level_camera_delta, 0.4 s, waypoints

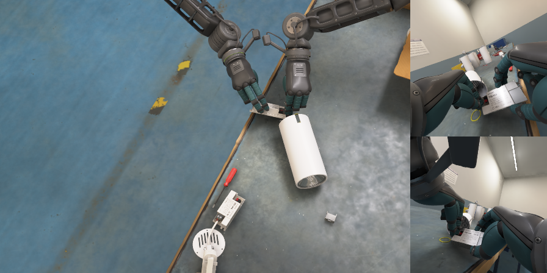R 56 1312 831, 44 67 -59, -3 -65 -76, 34, tips 15 22 124, 23 71 125, 7 71 125, -10 43 56. L 123 1318 809, -14 89 -43, -9 42 90, 0, tips 9 -43 125, 17 -46 124, 6 -44 65, -10 -43 57. Base. Camera 1352, -7 87 49, 100 8 0

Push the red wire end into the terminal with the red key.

R500500500500500500485t504529491i499484496m499487496r500499500 L494499499500502502500t506499499i499496501m500501504r500501504 B500500500
